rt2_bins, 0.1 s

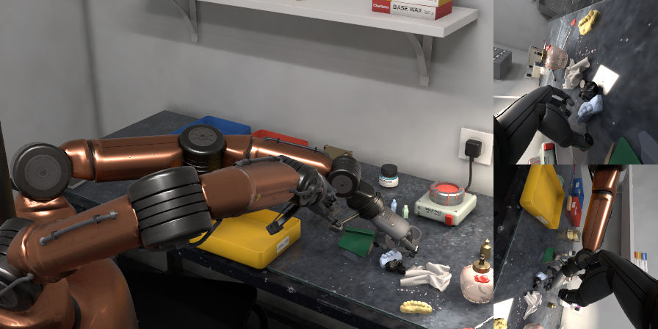R 579 3 191, 62 10 -78, -1 99 11, 23, tips 13 15 104, 12 64 106, 5 36 62, -8 34 55. L 754 122 14, 23 26 -94, -74 67 0, 24, tips 13 -14 91, 13 -65 91, 6 -36 62, -9 -34 56. Camera 253 -1210 881, 12 90 -42, 99 -14 -2

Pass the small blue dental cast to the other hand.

0 128 128 128 128 128 128 181 128 128 128 128 128 128 128 128 128 128 128 128 128 128 126 128 128 128 176 128 128 128 128 128 128 128 128 128 128 128 128
